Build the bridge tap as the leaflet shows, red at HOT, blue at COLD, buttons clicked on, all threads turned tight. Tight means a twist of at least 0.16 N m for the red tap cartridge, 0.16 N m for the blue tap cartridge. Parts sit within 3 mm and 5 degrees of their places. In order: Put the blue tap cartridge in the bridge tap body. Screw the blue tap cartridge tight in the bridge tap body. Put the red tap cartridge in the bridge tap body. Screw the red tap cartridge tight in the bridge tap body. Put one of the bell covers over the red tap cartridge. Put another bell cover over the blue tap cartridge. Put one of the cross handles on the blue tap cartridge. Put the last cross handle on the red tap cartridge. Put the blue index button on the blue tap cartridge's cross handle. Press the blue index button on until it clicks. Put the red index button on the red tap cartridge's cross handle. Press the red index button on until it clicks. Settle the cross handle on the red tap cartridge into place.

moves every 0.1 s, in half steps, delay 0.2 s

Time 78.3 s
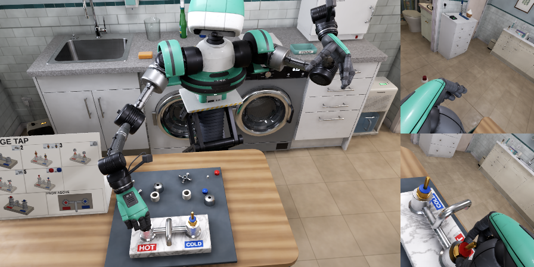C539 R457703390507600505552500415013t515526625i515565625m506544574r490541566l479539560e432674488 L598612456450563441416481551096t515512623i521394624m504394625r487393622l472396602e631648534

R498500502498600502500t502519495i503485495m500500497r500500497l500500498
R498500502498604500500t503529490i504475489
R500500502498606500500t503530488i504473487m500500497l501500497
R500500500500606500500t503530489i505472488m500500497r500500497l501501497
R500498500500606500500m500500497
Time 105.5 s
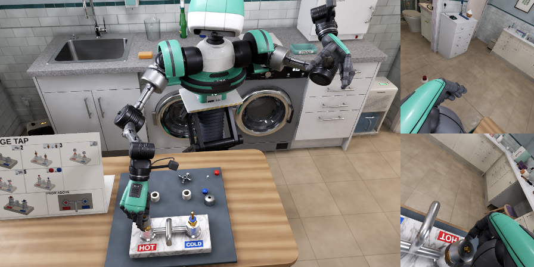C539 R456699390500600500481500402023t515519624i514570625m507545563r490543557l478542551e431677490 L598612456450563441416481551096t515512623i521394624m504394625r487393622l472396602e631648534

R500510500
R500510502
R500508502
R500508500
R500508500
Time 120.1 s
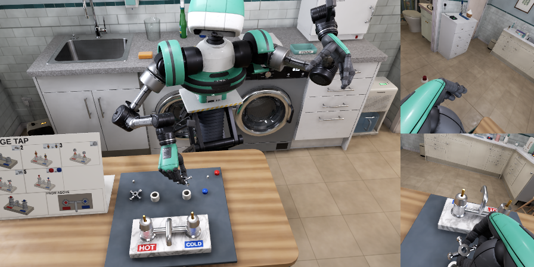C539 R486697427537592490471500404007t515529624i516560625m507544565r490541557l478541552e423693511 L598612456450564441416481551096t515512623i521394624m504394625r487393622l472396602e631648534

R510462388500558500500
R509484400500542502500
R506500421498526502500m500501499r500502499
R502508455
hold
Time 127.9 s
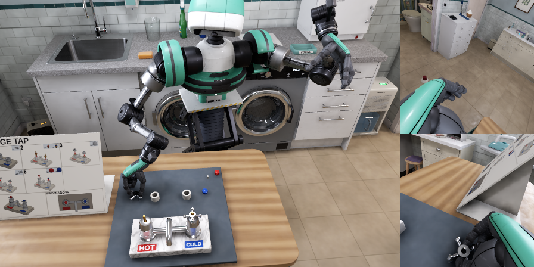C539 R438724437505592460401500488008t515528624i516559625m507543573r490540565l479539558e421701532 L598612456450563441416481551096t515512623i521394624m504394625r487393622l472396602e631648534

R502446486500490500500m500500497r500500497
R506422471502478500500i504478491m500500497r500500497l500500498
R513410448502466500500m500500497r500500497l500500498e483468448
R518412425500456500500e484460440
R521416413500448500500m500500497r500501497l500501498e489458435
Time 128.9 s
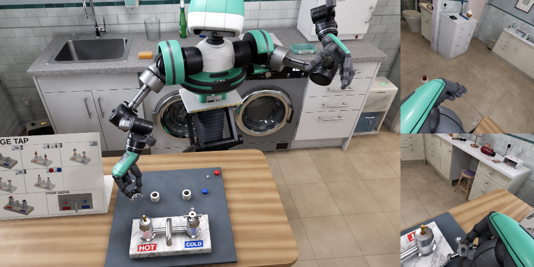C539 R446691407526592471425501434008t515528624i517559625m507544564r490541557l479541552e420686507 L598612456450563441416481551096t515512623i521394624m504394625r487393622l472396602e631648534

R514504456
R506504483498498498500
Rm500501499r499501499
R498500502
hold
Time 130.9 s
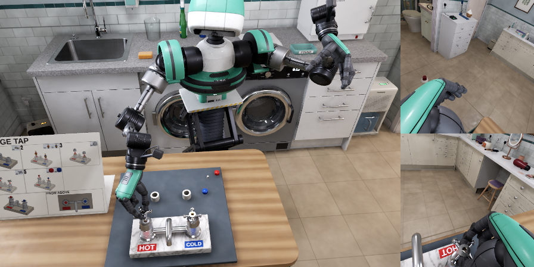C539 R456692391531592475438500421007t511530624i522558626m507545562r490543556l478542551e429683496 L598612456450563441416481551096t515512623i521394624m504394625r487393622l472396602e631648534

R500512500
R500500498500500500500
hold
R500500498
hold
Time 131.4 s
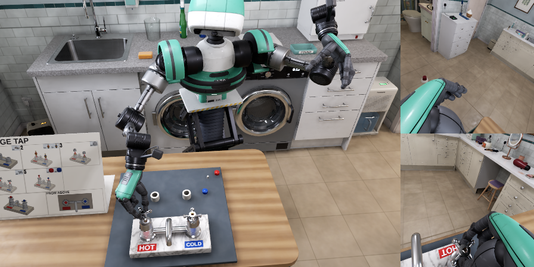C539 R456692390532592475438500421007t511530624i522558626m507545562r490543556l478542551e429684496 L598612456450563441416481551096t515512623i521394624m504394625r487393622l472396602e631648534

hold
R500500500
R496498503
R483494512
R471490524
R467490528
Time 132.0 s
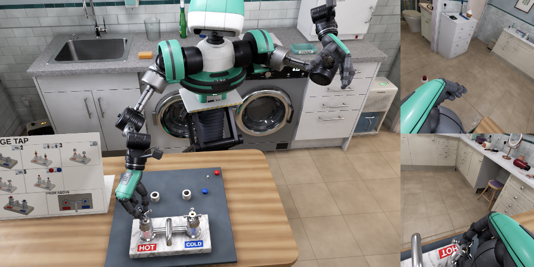C539 R455691391532592475438500421007t511530623i522558626m507545562r490543556l478542551e428684497 L598612456450563441416481551096t515512623i521394624m504394625r487393622l472396602e631648534

R471492524
R484496514
R495498505
hold
hold
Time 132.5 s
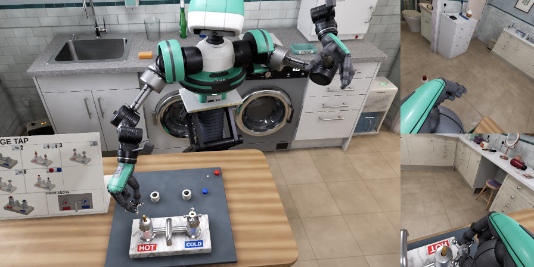C539 R448690396532591475438500421006t511530623i522558626m507545562r490543556l478542551e423684501 L598612456450563441416481551096t515512623i521394624m504394625r487393622l472396602e631648534

hold
hold
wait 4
R519498487500502500500
R537498477500504500500
R541500474500506500500
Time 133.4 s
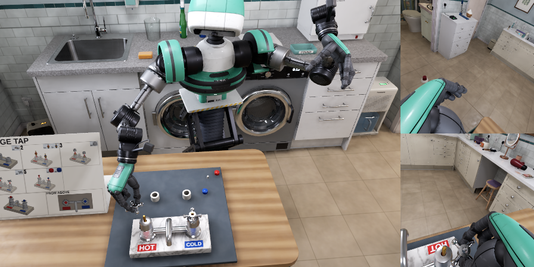C539 R449690396531592475438500421006t511530623i522558626m507545562r490543556l478542551e424684500 L598612456450563441416481551096t515512623i521394624m504394625r487393622l472396602e631648534

R531502478
R517502488
hold
hold
hold
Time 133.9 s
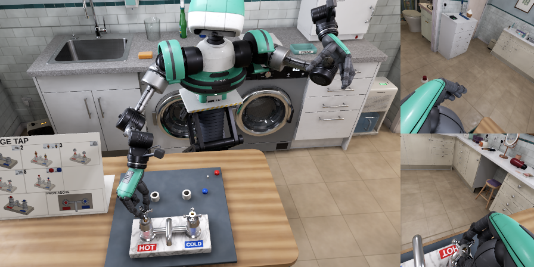C539 R457690391531592474436500423006t511530623i522558626m507545562r490543556l478542551e430683495 L598613456450563441416481551096t515512623i521394624m504394625r487393622l472396602e631648534

hold
R500502498
R498504498
R498506498
R498508498
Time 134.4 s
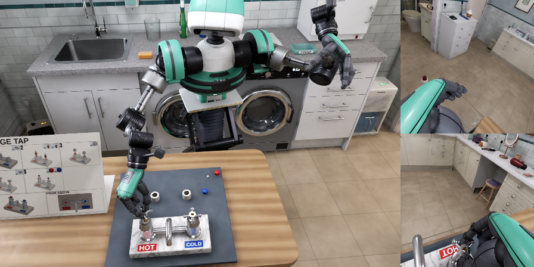C539 R456691390531592474436500423006t511530623i522558626m507545562r490543556l478542551e430684495 L598612456450563441416481551096t515512623i521394624m504394625r487393622l472396602e631648534

R498508500
R500510502
R500514502
R500500498500500500500
hold
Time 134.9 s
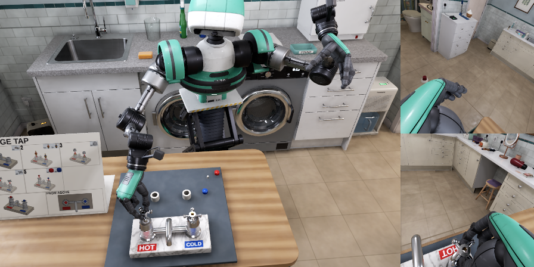C539 R456692390531591473436499423006t511530623i522558626m507545562r490543556l478542551e430684496 L598612456450563441416481551096t515512623i521394624m504394625r487393622l472396602e631648534

hold
hold
hold
hold
R500502500
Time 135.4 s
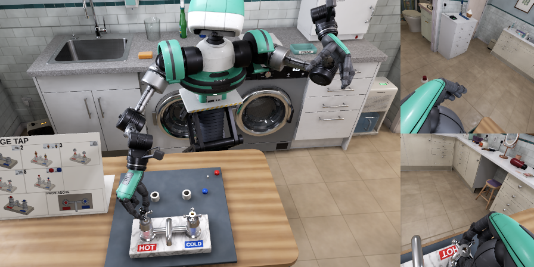C539 R456691390531591474436499423006t511530623i522558626m507545562r490543556l478542551e430684495 L598612456450563441416481551096t515512623i521394624m504394625r487393622l472396602e631648534

R500504500
hold
R498502500
R498500500
R500500500
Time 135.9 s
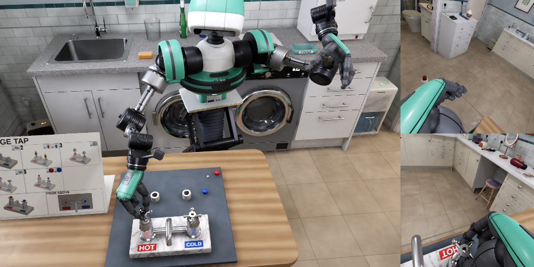C539 R456692390531591473436499423006t511530623i522558626m507545562r490543556l478542551e430684495 L598612456450563441416481551096t515512623i521394624m504394625r487393622l472396602e631648534

R502498500
R504496499
R502498500
R500496498
hold
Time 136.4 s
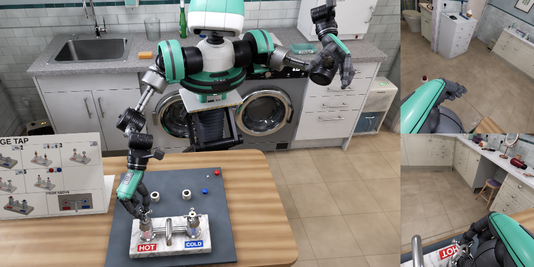C539 R456691390531591474436500423006t511530623i522558626m507545562r490543556l478542551e430684495 L598612456450563441416481551096t515512623i521394624m504394625r487393622l472396602e631648534

hold
R500502500
R500504500
R500504500
R500504500
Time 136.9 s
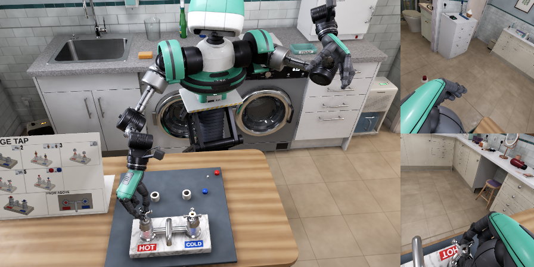C539 R456691390531591474436499423006t511530623i522558626m507545562r490543556l478542551e430684495 L598612456450563441416481551096t515512623i521394624m504394625r487393622l472396602e631648534

R498506502
hold
R500504500
R498502498
R498500500
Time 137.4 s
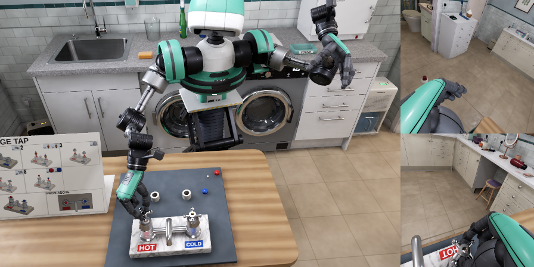C539 R456692390531591473436499423006t511530623i522558626m507545562r490543556l478542551e430684495 L598612456450563441416481551096t515512623i521394624m504394625r487393622l472396602e631648534

R496500501
R496498503
R496498503
R498500500
R500502500
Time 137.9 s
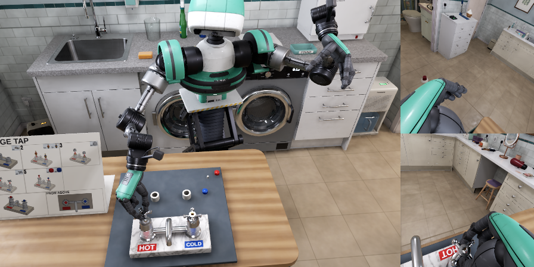C539 R456691390531591474436500423006t511530623i522558626m507545562r490543556l478542551e430684496 L598612456450563441416481551096t515512623i521394624m504394625r487393622l472396602e631648534

hold
hold
R502504500
hold
R502502500
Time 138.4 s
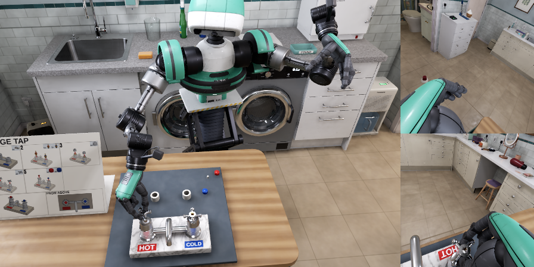C539 R455692390531591474436499423006t511530623i522558626m507545562r490543556l478542551e430684496 L598612456450563441416481551096t515512623i521394624m504394625r487393622l472396602e631648534

R502500502
hold
R504498503
hold
R502498500
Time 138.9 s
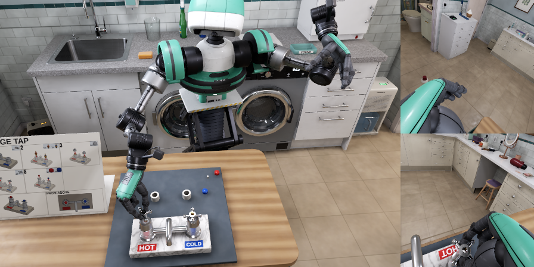C539 R456691390531591474436499423006t511530623i522558626m507545562r490543556l478542551e430684496 L598612456450563441416481551096t515512623i521394624m504394625r487393622l472396602e631648534

R500500498
R500502500
R500504500
R498504500
R500504500
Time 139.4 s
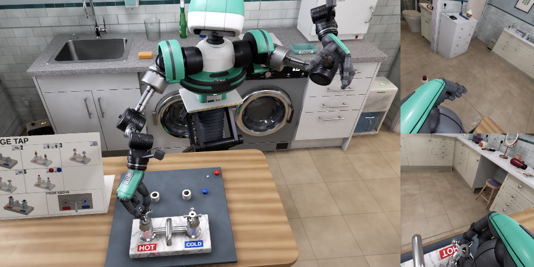C539 R456692391531591474436499423006t511530623i522558626m507545562r490543556l478542551e430684496 L598612456450563441416481551096t515512623i521394624m504394625r487393622l472396602e631648534

R500502500
R500504500
hold
R500504500
R500504500
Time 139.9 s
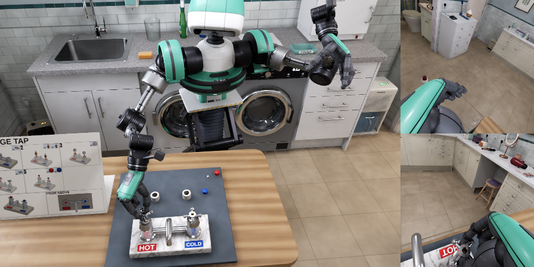C539 R456693391531591474436499423006t511530623i522558626m507545562r490543556l478542551e430685496 L598612456450563441416481551096t515512623i521394624m504394625r487393622l472396602e631648534

R500506500
R500504500
R500504500
R500504500
R500504500
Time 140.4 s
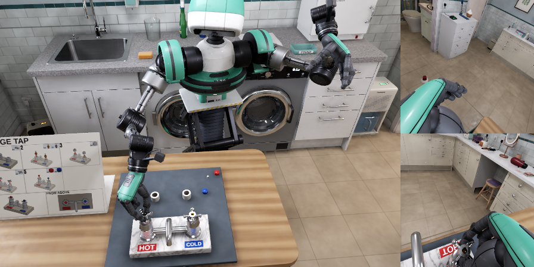C539 R456694391531591474436499423006t511530623i522558626m507545562r490543556l478542551e430685496 L598612456450563441416481551096t515512623i521394624m504394625r487393622l472396602e631648534

R500504500
hold
R500504500
R500504500
R500504500
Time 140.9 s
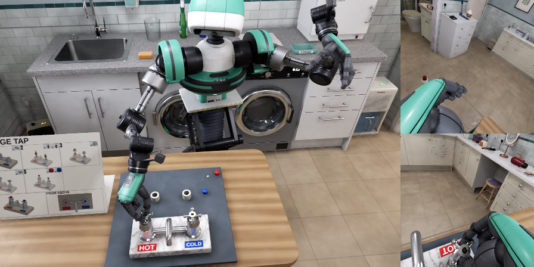C539 R456695391531591474436499423006t511530623i522558626m507545562r490543556l478542551e430686497 L598612456450563441416481551096t515512623i521394624m504394625r487393622l472396602e631648534

R500504500
hold
R500504500
R500506500
hold
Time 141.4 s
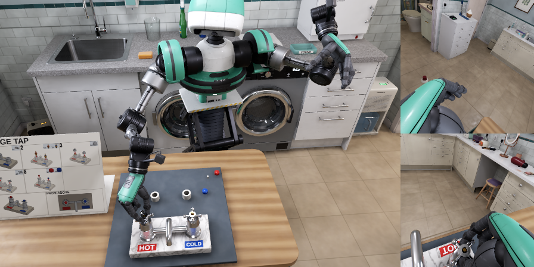C539 R456696391531591474436499423006t511530623i522558626m507545562r490543556l478542551e430686497 L598612456450563441416481551096t515512623i521394624m504394625r487393622l472396602e631648534

R500504500
R500504502
R500506502
R500506500
R500506500
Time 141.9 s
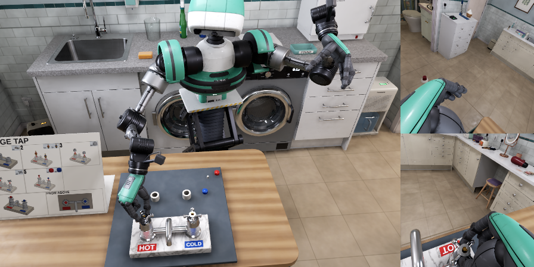C539 R456697391531591474436499423006t511530623i522558626m507545562r490543556l478542551e430686497 L598612456450563441416481551096t515512623i521394624m504394625r487393622l472396602e631648534

hold
R500504500
hold
R500504500
R500504500
R500504500502500500500
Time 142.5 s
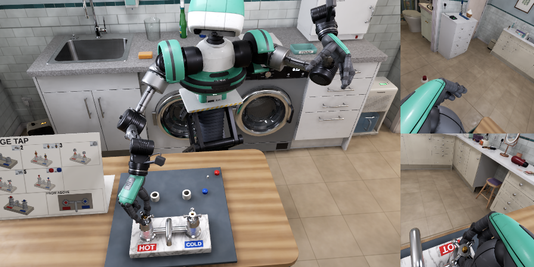C539 R456698391531591474436500423006t511530623i522558626m507545562r490543556l478542551e430686497 L598612456450563441416481551096t515512623i521394624m504394625r487393622l472396602e631648534

R500504500
R500504500
R500506500
hold
R500500500
hold
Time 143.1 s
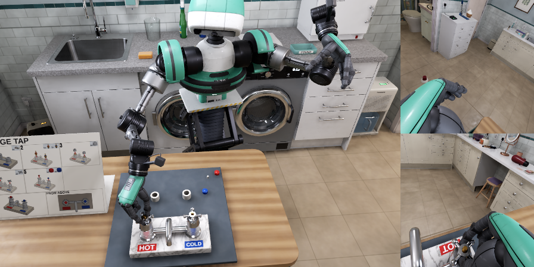C539 R456698391531592474436500423006t511530623i522558626m507545562r490543556l478542551e430686497 L598612456450563441416481551096t515512623i521394624m504394625r487393622l472396602e631648534

R500500500
hold
hold
R500500500500510500500
R500500500500518500500
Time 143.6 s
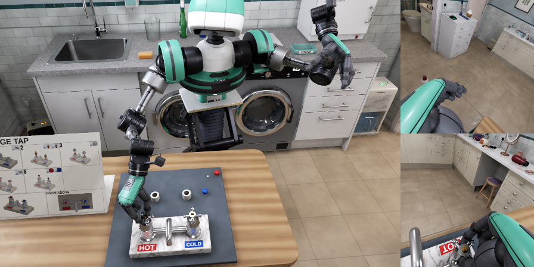C539 R456698391531592475436501423006t511530623i522558626m507545562r490543556l478542551e430686497 L598612456450563441416481551096t515512623i521394624m504394625r487393622l472396602e631648534

R500500500498514500500
hold
hold
R500500500500514500500
R500500502500528500500
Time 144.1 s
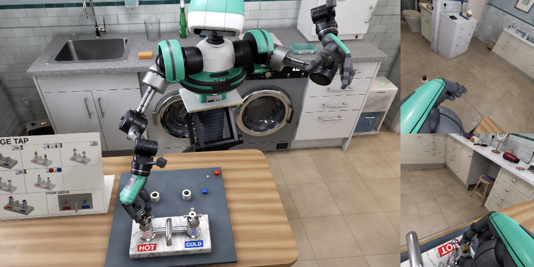C539 R456698391529591472430500429006t511530623i522558626m507545562r490543556l478542551e432687497 L598612456450563441416481551096t515512623i521394624m504394625r487393622l472396602e631648534

R502500502500536500500
R502500502500536502500
R502500502500536500500
R502500502500532500500
R502500500500520500500
